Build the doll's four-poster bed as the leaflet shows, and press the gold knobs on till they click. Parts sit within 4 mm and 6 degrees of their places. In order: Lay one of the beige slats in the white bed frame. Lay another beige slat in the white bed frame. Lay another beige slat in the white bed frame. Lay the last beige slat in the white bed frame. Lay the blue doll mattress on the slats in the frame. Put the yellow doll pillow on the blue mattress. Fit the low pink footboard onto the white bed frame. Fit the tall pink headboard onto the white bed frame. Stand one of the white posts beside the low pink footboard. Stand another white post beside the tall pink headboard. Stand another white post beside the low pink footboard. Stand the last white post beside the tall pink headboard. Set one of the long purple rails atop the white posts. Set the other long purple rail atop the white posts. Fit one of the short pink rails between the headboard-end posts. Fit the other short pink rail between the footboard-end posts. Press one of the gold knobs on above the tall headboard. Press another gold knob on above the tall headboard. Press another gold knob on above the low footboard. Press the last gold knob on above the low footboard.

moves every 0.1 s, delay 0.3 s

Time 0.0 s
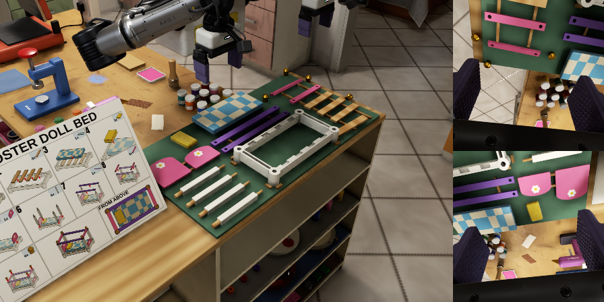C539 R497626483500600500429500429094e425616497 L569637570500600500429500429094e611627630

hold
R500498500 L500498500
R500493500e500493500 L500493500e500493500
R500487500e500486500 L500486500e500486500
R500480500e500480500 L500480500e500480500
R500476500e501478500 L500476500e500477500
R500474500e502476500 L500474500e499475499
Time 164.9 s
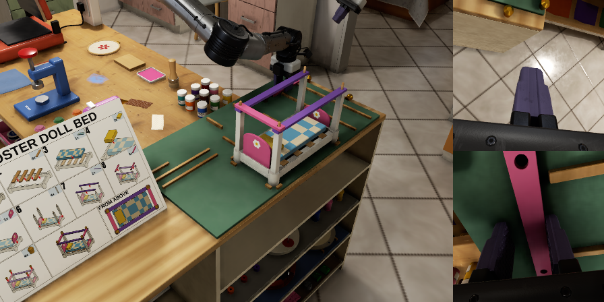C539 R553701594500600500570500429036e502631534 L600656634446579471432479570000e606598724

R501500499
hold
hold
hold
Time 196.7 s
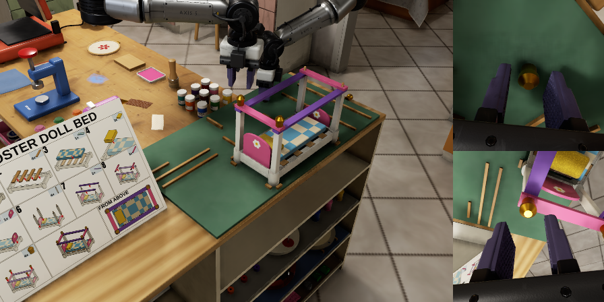C539 R511638491501600500597500474034e430590502 L535697572499600500526500597037e602618605

hold
L500500500500500500463
hold
hold
hold
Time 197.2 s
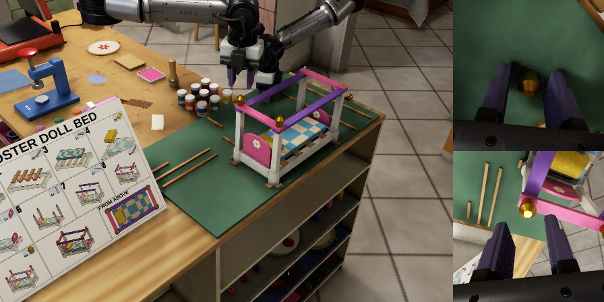C539 R511638491501600500597500474034e430590502 L535699572499600500526500597037e602620606

hold
hold
hold
hold
hold
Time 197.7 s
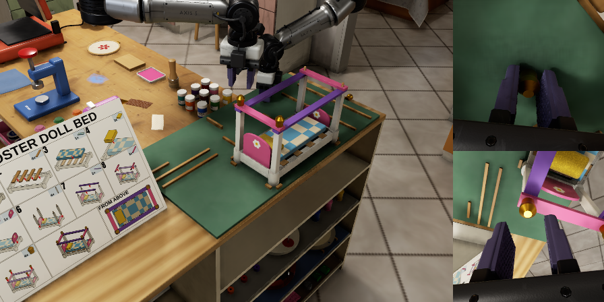C539 R511638491501600500597500474034e430590502 L535699572499600500526500597021e602620606

hold
L500485500
L500469500e505477498
L501454499
L501448499
L500444500
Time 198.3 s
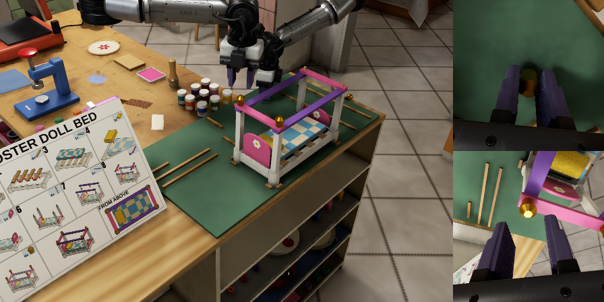C539 R511638491501600500597500474034e430590502 L535695572499600500526500597021e602619606

L501444499
L505445495
L509447489
L516454480e503468507
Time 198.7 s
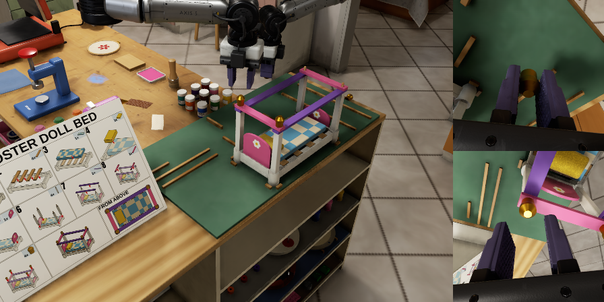C539 R511638491501600500597499474034e430590502 L535673572499600500526500597021e605604606

Re501498500 L524461471
L530472464
L534481460
L535490458
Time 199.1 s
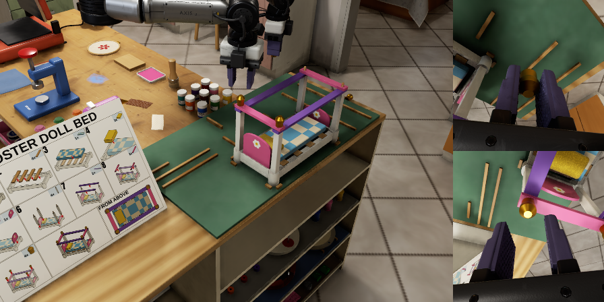C539 R511638491501600500597500474034e430590502 L540652566499600500526500597021e607590608

L535492457
L536494456
L536494456e491499489
L536495457
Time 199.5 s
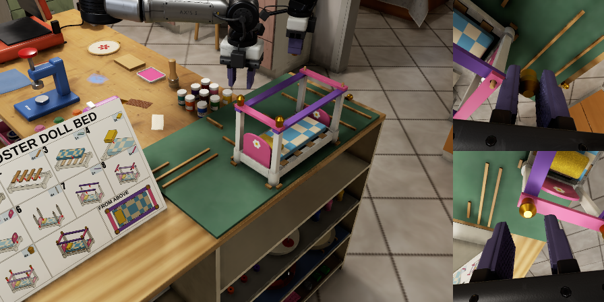C539 R511638491501600500597500474034e430589502 L554645549499600501526500597021e608586610

L536494457
L536494456
L534496459
L524506471
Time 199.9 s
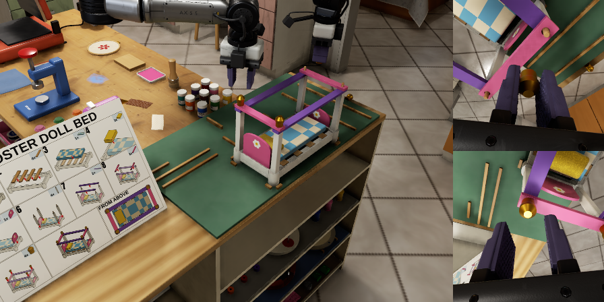C539 R511638491501600500597500474034e430589502 L569642531499600501526500597021e605587605

L512516485
L504515494e495505495
hold
hold
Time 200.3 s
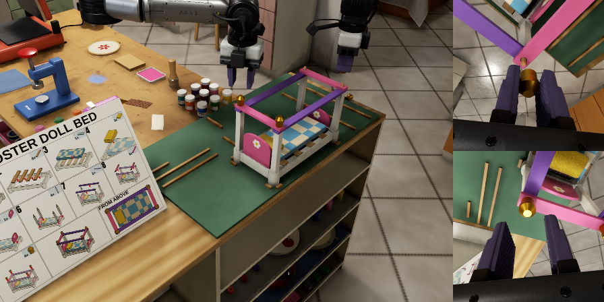C539 R511638491501600500597499474034e430589502 L581642517499600500526500597021e597590597

L500500500
L500501500
L500506500
L500511500
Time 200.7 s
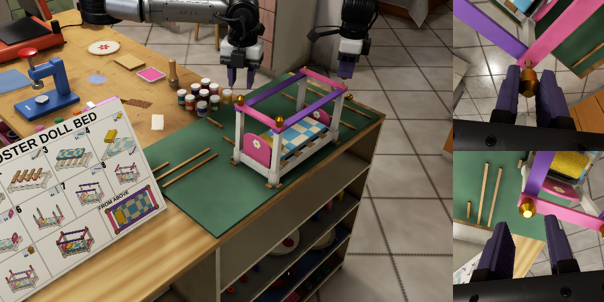C539 R511638491501600500597499474034e430590502 L582645516499600500526500597021e596591596

L500511500
L500509500
hold
hold
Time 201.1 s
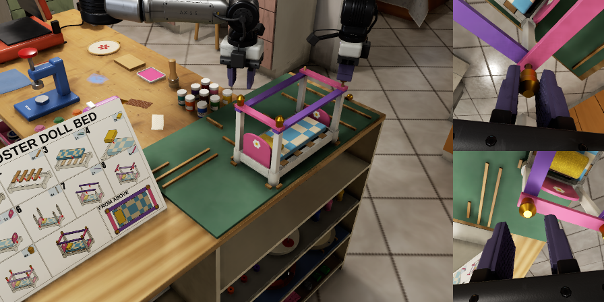C539 R511638491501600500597499474034e430590502 L582647516499600500526500597021e596592596

hold
L500503500
L500506500
L500507500
L500505500
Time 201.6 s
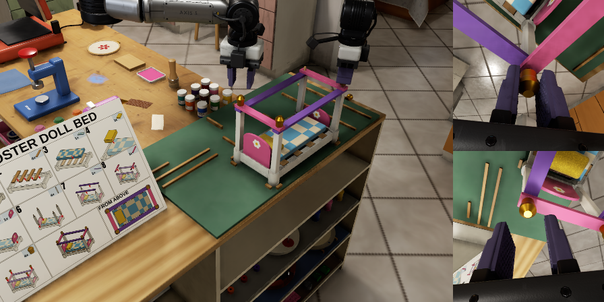C539 R511638491501600500597500474034e430590502 L582649516499600500526500597021e596594596

L500504500
hold
L500502501
L500500501
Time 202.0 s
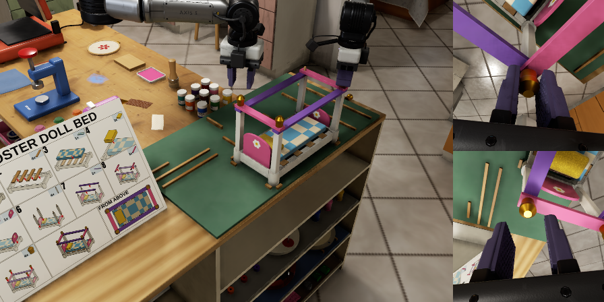C539 R511638491501600500597499474034e430589502 L582651515499600500526500597021e596595595

L500498501
L500496500
hold
hold
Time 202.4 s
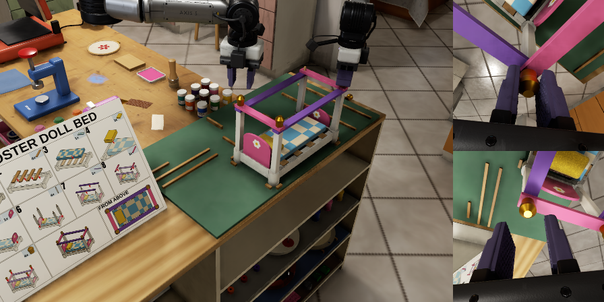C539 R511638491501600500597500474034e430590502 L582651516499600500526500597021e596595596

hold
L500501500
L500503500500500500514
hold
hold
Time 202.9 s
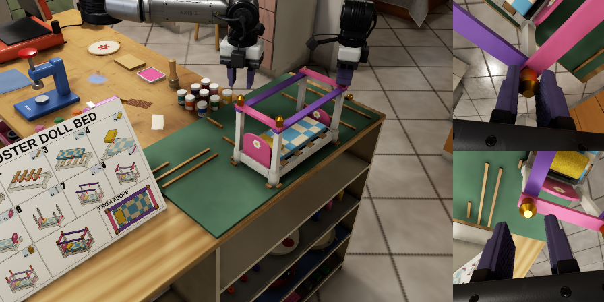C539 R511638491501600500597500474034e430590502 L582650516499600500526500597021e596594596

hold
hold
hold
hold
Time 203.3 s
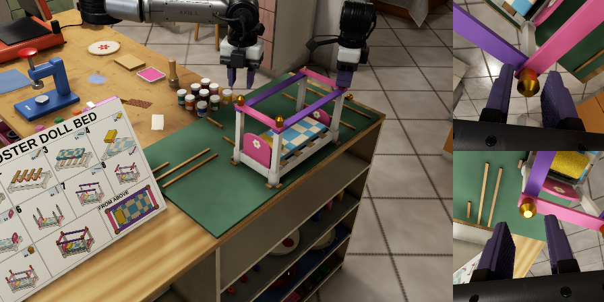C539 R511638491501600500597500474034e430590502 L582651516499600500526500597035e596595596

hold
L501486501
L502473505500499500500
L509476520500494500500e518483519
L516490537500488500500e530488532
L522501548500485500500e536492543
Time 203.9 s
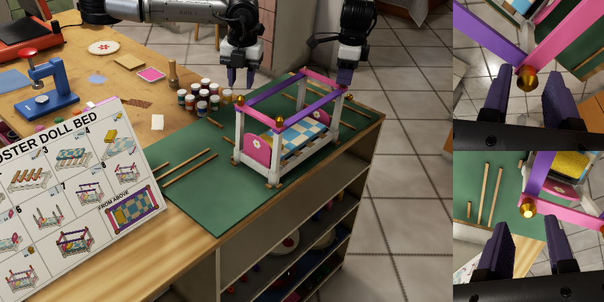C539 R511638491501600500597500474034e430590502 L582647516499600500526500597035e596594596

L522506551500485501500e534496545
L522508551501485501500
L522509551501485500500
L522510552501485500500
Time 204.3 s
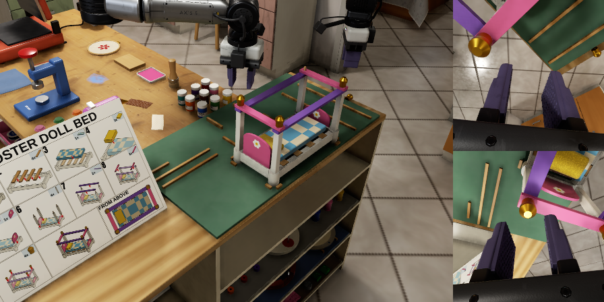C539 R511638491501600500597499474034e430589502 L589643531500600499510501600035e607589608

L522510552500485500500
L522512551500484500500e518502551
L521515549501484500500
L519523545501483501500
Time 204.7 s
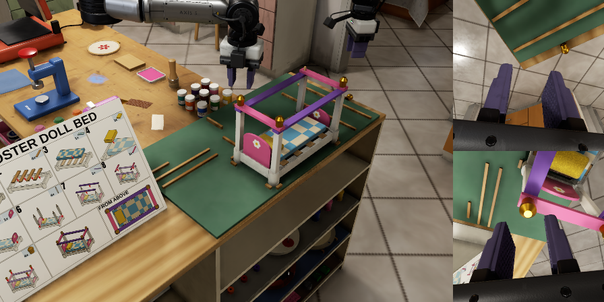C539 R511638491501600500597499474034e430590502 L598647553500600500488500599035e619589628

L517533539501482501500
L513543530500482500500
L509549520500482499500e502519514
L504554510500483500500e500520501
